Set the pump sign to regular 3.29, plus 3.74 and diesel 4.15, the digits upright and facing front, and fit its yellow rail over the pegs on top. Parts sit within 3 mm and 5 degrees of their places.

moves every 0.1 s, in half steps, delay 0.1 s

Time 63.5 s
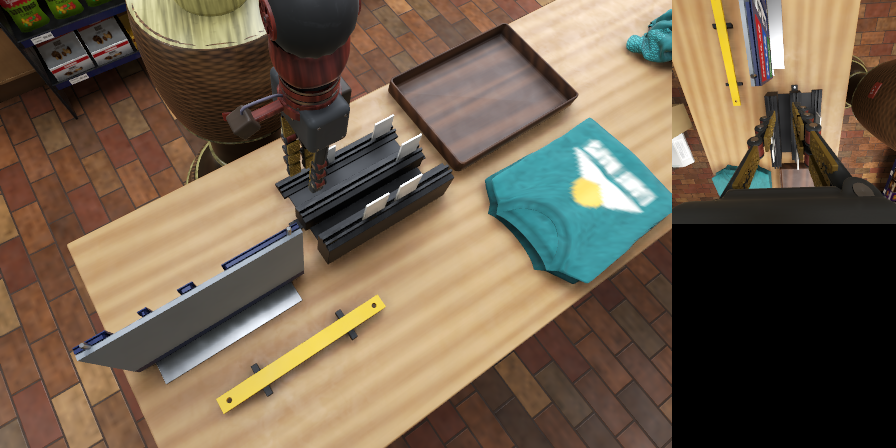C567 R500641329499600499446500584028e460513407

R584530577
R584532577
R582536579
R580540575
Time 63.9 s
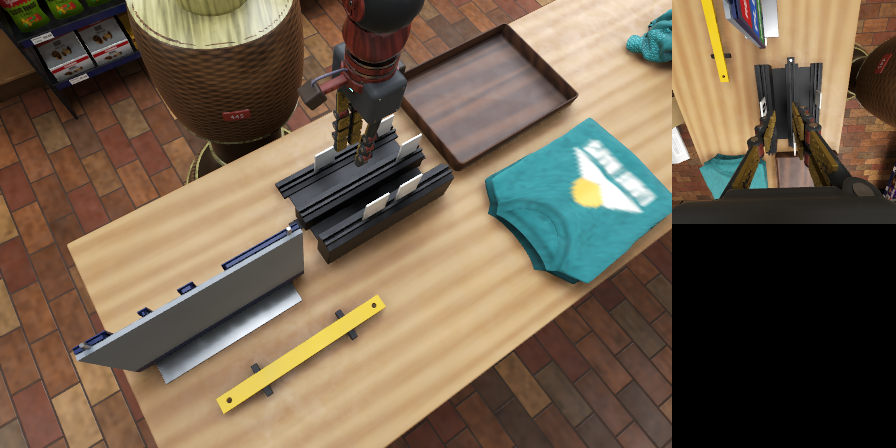C567 R517648345499600499446500584028e466514411

R579544574
R579548574
R578552572
R574560567
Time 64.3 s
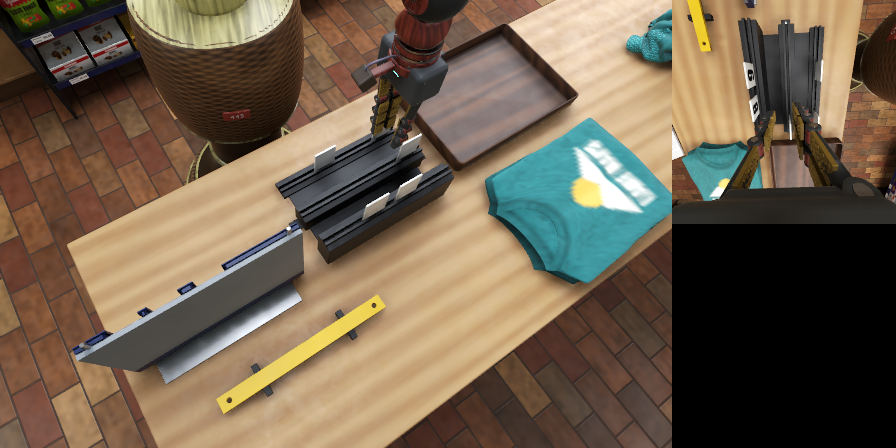C567 R533658360499600499446500584028e476518411

R568568562
R555578551
R540582538
R520576520
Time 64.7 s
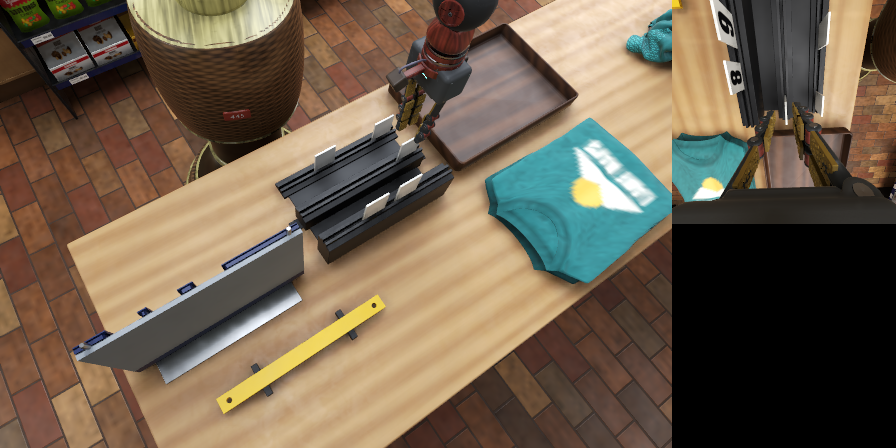C567 R545673370499600500446500584028e488525409

R505560506
R497538500
R496520501
R498506501
